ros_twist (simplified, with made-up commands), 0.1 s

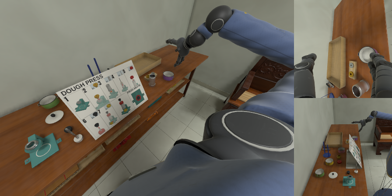R 661 -610 1045, 77 -22 -60, -63 -14 -76, 152, tips 0 -92 177, 15 90 178, -15 90 178. Base. Camera 121 -50 1353, 59 -36 -73, -52 -85 0

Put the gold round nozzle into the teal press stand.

twist: {linear: {x: 0.063, y: 0.087, z: -0.026}, angular: {x: 0.28, y: 0.01, z: 0.03}}
gripper: {position: 0.152}
thumb: {thumb_x: 0.000, thumb_y: 0.000, thumb_z: 0.000}
index: {index_x: 0.000, index_y: 0.000, index_z: 0.000}
middle: {middle_x: 0.000, middle_y: 0.000, middle_z: 0.000}
cmd_vel: {linear: {x: 0.000, y: 0.000}, angular: {z: 0.00}}
